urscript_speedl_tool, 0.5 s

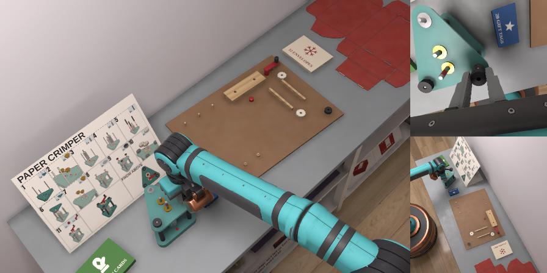R -143 1247 664, 0 100 0, 80 0 60, 24. Camera 1403, -6 82 57, 100 7 0

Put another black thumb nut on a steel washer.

speedl(in_tool([-0.001, 0.000, 0.025, 0.00, 0.00, 0.00]), a=5)
rq_move(205)
